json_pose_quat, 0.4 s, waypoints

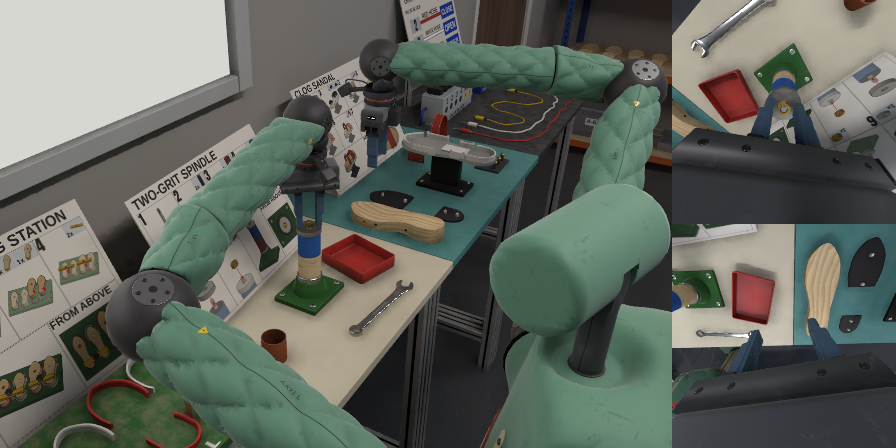R 496 -625 1079, 0 0 -100, 0 -100 0, 64. L 564 -388 1030, 0 0 -100, 85 53 0, 27. Camera 144 668 1681, 28 -82 -50, -94 -33 1
{"right": {"position": [0.496, -0.625, 1.079], "rotation": [0.000, 1.000, 0.000, -0.002], "gripper": 0.064}, "left": {"position": [0.564, -0.388, 1.030], "rotation": [0.001, 0.483, 0.875, 0.001], "gripper": 0.027}}

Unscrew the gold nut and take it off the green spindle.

{"left": {"position": [0.564, -0.389, 1.031], "rotation": [0.000, 0.482, 0.876, 0.001], "gripper": 0.008}}
